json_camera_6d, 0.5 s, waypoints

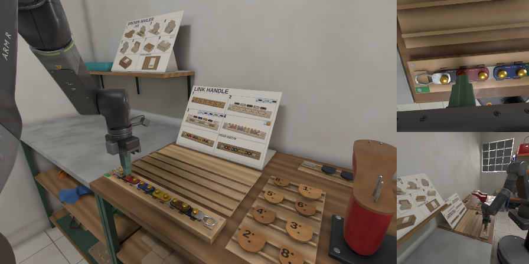R -229 125 619, 2 94 35, 81 19 -55, 0. Base. Camera 381, -1 -94 -35
{"arm": {"position": [-0.229, 0.125, 0.619], "rotation": [0.583, -0.290, 0.759, 0.812, 0.189, -0.552], "gripper": 0.000}, "base": [0.000, 0.000, 0.000]}

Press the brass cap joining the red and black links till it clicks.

{"arm": {"position": [-0.228, 0.141, 0.624], "rotation": [0.584, -0.291, 0.758, 0.812, 0.193, -0.551], "gripper": 0.000}, "base": [0.000, 0.000, 0.000]}
